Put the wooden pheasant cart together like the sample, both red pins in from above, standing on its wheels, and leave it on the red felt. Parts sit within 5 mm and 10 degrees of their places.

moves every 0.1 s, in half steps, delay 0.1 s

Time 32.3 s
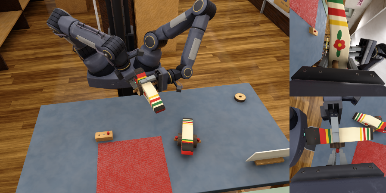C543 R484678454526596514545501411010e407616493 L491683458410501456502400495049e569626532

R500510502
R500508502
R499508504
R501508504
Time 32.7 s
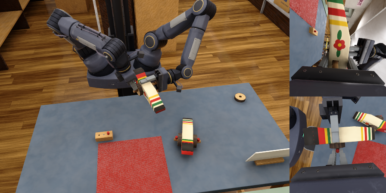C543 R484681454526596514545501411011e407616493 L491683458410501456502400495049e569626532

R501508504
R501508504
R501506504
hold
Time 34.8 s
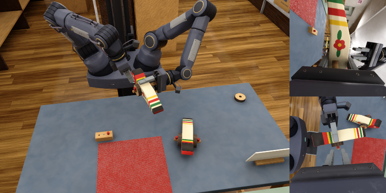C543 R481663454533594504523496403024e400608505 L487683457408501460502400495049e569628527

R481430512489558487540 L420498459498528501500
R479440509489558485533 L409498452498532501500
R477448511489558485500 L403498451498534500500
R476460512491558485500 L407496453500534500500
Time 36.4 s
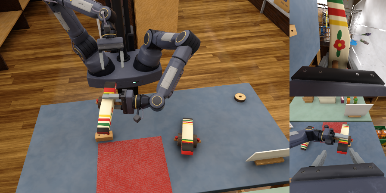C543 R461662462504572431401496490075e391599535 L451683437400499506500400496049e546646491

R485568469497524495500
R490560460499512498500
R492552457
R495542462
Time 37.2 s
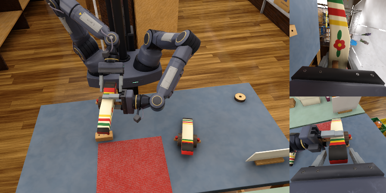C543 R458682449496571430400499505075e401600522 L451683437400499506500400496049e546646491

R499500498500502500460
R500498502500500500460
R500498502498500500460
R500500502500500500460
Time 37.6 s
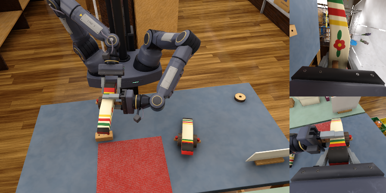C543 R457683448495571430400499506048e401601522 L451683437400499506500400496049e546646491

R501498502500500500490
R501498502500498500490
R501498502498498500490
hold
hold
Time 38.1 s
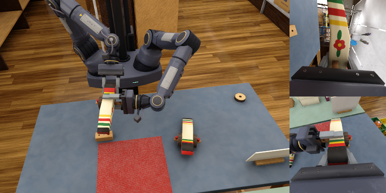C543 R457683448495571429400499506048e401601522 L451683437400499506500400496049e546646491

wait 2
L497498503502500499521
hold
L498498501500500500500
hold
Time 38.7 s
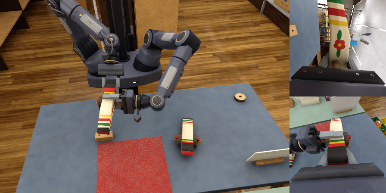C543 R457683448495571430400499506048e401601522 L451683437400500507500400496049e546646491

L498498501
R500498502500500500500
hold
hold
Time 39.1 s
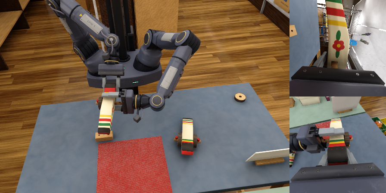C543 R458683448495571430400499506048e401601522 L451683437400499506500400496070e546646491

L505500503
L514500502
L529498499
L544498499
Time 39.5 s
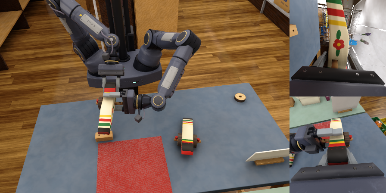C543 R458683448495571430400499506048e401601522 L454683436400500506500400496070e547646492

L560498499
L575500496
L585500497500500498500
L591504500501498496500
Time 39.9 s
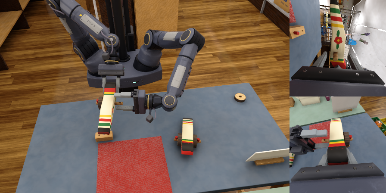C543 R458683448495571430400499506048e401601522 L468683436400500506500400496070e553645496

L595508508502496490500
L601512516503492482500
L610518524503488474510
L616524532504484470500
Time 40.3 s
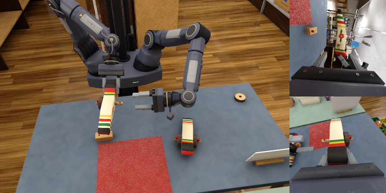C543 R458683448495571430400499506048e401601522 L490686438401512500488401494070e560639505

L622526533505482466500
L624528534505482464500
L623528536505482464500
L624530538507482463500
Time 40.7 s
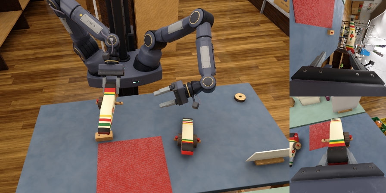C543 R458683448495571430400499506048e401601522 L516692445407536488466407487080e564629518

L628530539506480460500
L628530539506480460500
L624530540506480460500
L628530541506478460500
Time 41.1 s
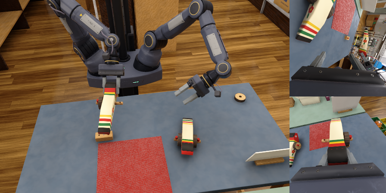C543 R458683448495571430400499506048e401601522 L543699453423560478444420476080e564622529

L630530541507476458500
L627530543507476458500
L629532545507476456500
L630532548508474454500
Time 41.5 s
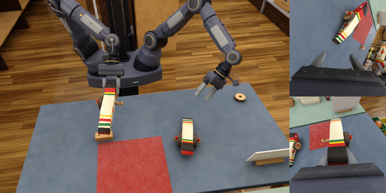C543 R458683448495571430400499506048e401601521 L570705462449581470429441462080e562618535

L630532548508474454500
L628532549508474453500
L631534552508472451500
L628534555508470451500
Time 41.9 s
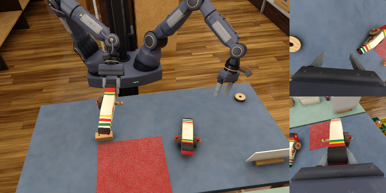C543 R458683448495571430400499506048e401601521 L597713472484594469423469444080e560615538

L618532555508472453500
L601526549509474457500
L579520539507480465500
L553514526504486476500
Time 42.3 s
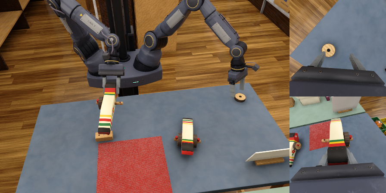C543 R458683448495571430400499506048e401601521 L619719483518595475429495430080e560615536

L529506516502492486500
L511502507
L500498502500498498500
hold
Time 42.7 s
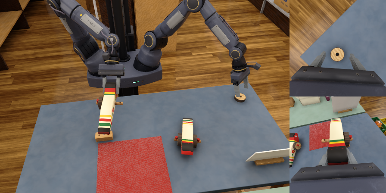C543 R458683448495571430400499506048e401601521 L623720484525594477432500427080e560616535

hold
hold
L498506501
L498514501
L497526503500502500500
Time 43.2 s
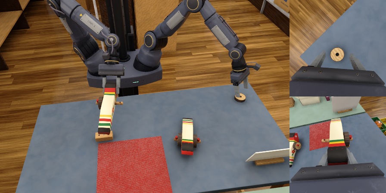C543 R458683448495571430400499506048e401601521 L623721484525594477432500427080e560616535

L497532503
L497536503
L498534501
L498526501
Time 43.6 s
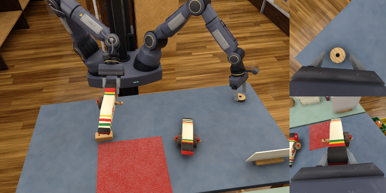C543 R458683448495571430400499506048e401601521 L623729485524594477431500427080e563620532

L500514502500500498460
L500504502500500498460
L498500501500500500460
hold
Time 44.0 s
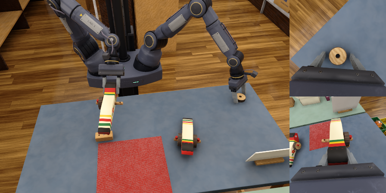C543 R458683448495571430400499506048e401601521 L623731485525594477431500427078e564621532

L498498501500500500460
L500496502498500500460
L500496502498500500490
L500498502500500500490
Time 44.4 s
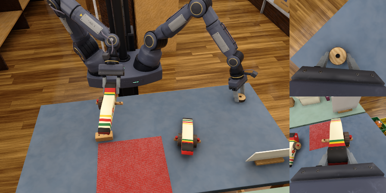C543 R458683448495571430400499506048e401601521 L623731485525594476431500427057e564621532

L498496501500500500490
L498490501
L496480501
L490468498501500502500
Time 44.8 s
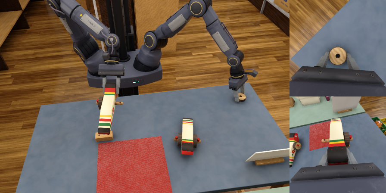C543 R458683448495571430400499506048e401601521 L623729485525594476431500427057e563620532

L479456495500500506500
L456450485501502513500
L432452476501502521500
L404458465500502531500
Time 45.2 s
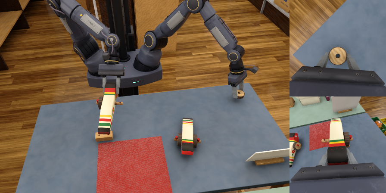C543 R458683448495571430400499506048e401601521 L615721481516596477431494428057e559615535

L384464460500502539500
L371468455501502544500
L369468454501502544500
L365468453499502543500
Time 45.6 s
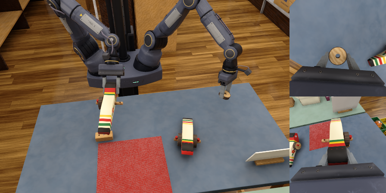C543 R458683448495571430400499506048e402601521 L590714472488597477435475429057e555613535

L367468454499502543500
L367466454501502544500
L367466454501502544500
L369466454499502543500
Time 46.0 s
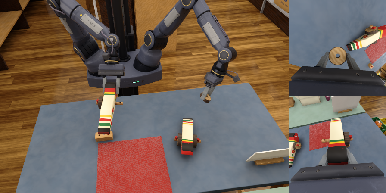C543 R458683448495571430400499506048e402601521 L563707462459589478444457429057e554613533

L369466454499502543500
L371464455501502544500
L373464455501502544500
L371462455501502544500
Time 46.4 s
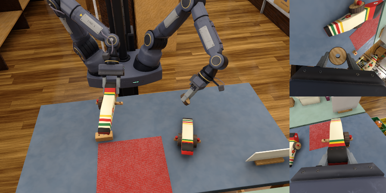C543 R458683448495571430400499506048e401601521 L536700452434572479459442429057e555616527

L371462455499502543500
L371460455499500543500
L374460453499500543500
L375460456499502543500
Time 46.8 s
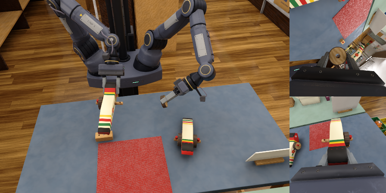C543 R458683448495571430400499506048e401601522 L510693442415548480478433430057e555621519

L381464457500502539500
L399470468500500531500
L417478477500500525500
L445486488500500515500
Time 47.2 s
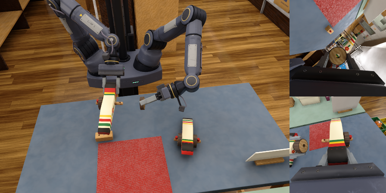C543 R458683448495571430400499506048e401601522 L488686435405527482493429430057e554627510

L465492493500500508500
L484494500
hold
hold
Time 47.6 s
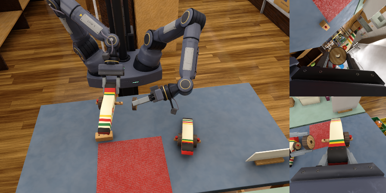C543 R458683448495571430400499506048e401601522 L484685434404523482496429429057e553628509

L501500502
hold
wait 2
L502500500
hold
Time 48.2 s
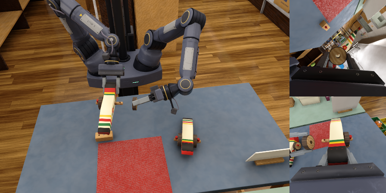C543 R458683448495571430400499506048e401601522 L484686434405524482496429429057e553628508

hold
hold
L491496504
L483496504
L470496505
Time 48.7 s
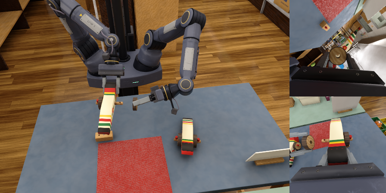C543 R458683448495571430400499506048e401601522 L483686434405524482496429429057e553628508

L462496505
L457496506
L462496505500500498500
L466498504
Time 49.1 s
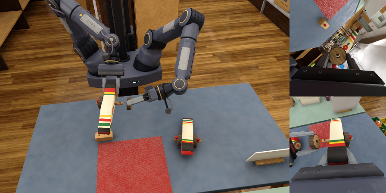C543 R458683448495571430400499506048e401601522 L476685434405524482496429429057e550627507

L470498505
L472500505
L470498505
L468498502
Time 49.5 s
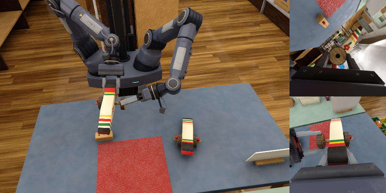C543 R458683448495571430400499506048e401601522 L470685435405524482495430429057e548627506

L470498503
L476500504
L484498504
hold
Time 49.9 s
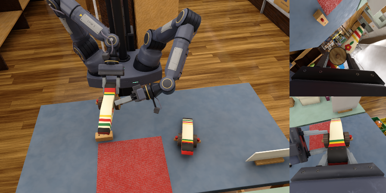C543 R458683448495571430400499506048e401601522 L464685435405524482495430429057e547627505

L498498501
hold
hold
L500498502500500500514
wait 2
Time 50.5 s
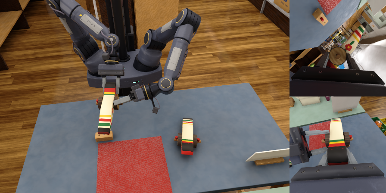C543 R458683448495571430400499506048e401601522 L464685435405524482495430429057e547627505

hold
hold
hold
L503500503
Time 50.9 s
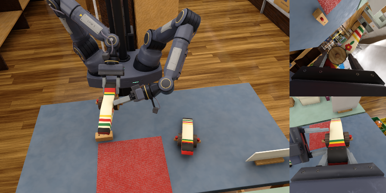C543 R458683448495571430400499506048e401601522 L464685435405524482495430429071e547627505

L514500502
L529498501
L543498501498502500500
R497496503 L551502501493506496500
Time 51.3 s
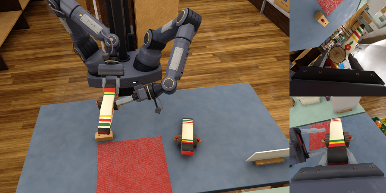C543 R458683448495571430400499506048e401601522 L469685435405524482495429429071e548627506

R495496503 L554508499486512490500
R481496501498502500500 L543512501477518484460
R463498501498504500500 L531520502469526478500
R436496500498506500500 L518524501464532472500
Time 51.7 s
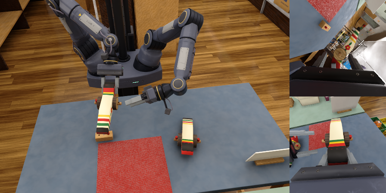C543 R454683448494571430400499507048e399600523 L479688435406532490479421443067e550628506

R413496501498506500500 L512528501460536469500
R395496500498508500500 L504526501460538471500
R388496502498510500500 L500528500458540471500
R394496502500510500500 L495528497458540471500
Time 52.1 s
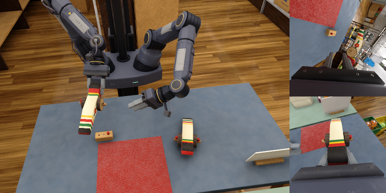C543 R434683448491571430401500512048e389600533 L480694434414550502451416476031e545629502

R411496502500508500500 L493528496459540473500
R434496500498506500500 L487528495459542473500
R459496500498504501500 L483528496459542473500
R479496503 L477526494461542474500
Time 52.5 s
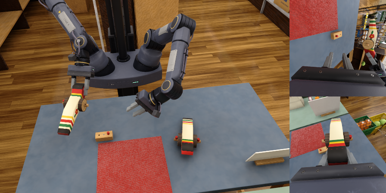C543 R420683447488571431401500517048e384600540 L478700433427568509434427517031e539630498

L473526493463542474500
L468526490463544474500
L463524491463544476500
L459526490463544476500
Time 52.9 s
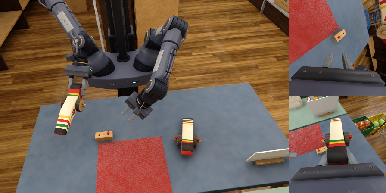C543 R419683448488571431401500517048e384600541 L471706431444582509434449556031e530630495

L455524489463544474500
L450524487465544475500
L444522486465546475500
L444522486469542476500
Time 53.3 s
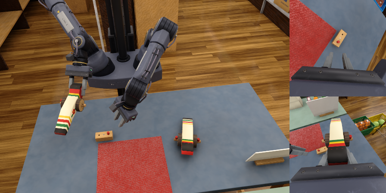C543 R419683448488571431401500517048e384600541 L461711428462592502451478584031e517630492

L448518487472538479500
L461514490478530482500
L475508494485522488500
L486502498491512494500
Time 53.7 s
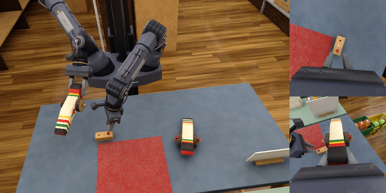C543 R419683448488571431401500517048e384600541 L452715425474596494470498595031e507632491

hold
hold
hold
hold
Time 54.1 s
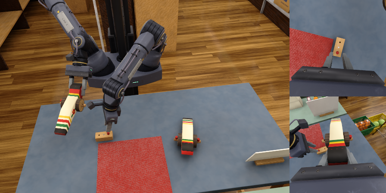C543 R419683448488571431401500517048e384600541 L451715425475597493472499596031e506632491

hold
R504494501
hold
R503496503
hold
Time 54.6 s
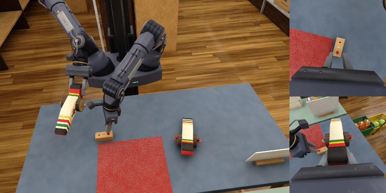C543 R419682447488571431401500517048e384600541 L451715425475597494472499596031e506632491

hold
hold
hold
hold
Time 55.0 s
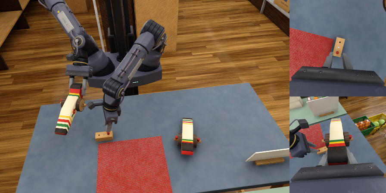C543 R419682448488571431401500517048e384600541 L451715425475597494472499596031e506632491

L503504503
L504512501498500500500
L504524501
L503530503
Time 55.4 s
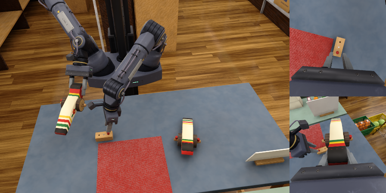C543 R419682448488571431401500517048e384600541 L452717425475597493472500596031e506632490

L503532503
L504530501
L501524502
L501516502
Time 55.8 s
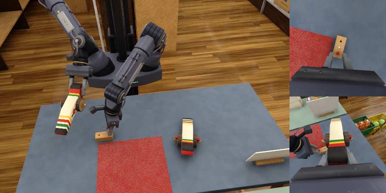C543 R419682448488571431401500517048e384600541 L452723425475597493472500596031e506635489

hold
L501500502
L500498502498500500470
hold
